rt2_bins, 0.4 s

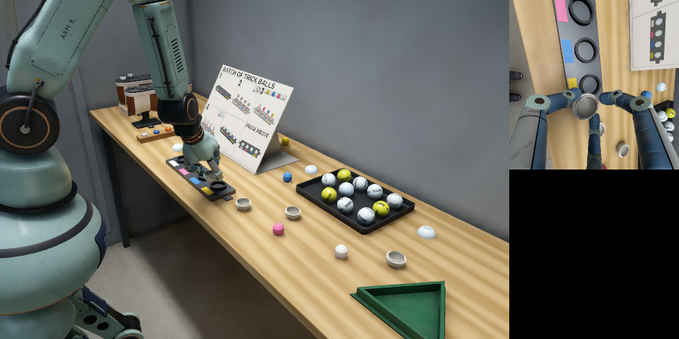R 376 128 87, 37 34 -86, 90 -35 26, 36, tips 0 -30 146, 15 9 143, -26 16 146. Base. Camera 147 -823 585, 31 83 -46, 94 -35 0

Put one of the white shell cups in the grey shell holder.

0 147 147 110 128 128 128 218 128 128 128 128 128 128 128 128 128 128 128 128
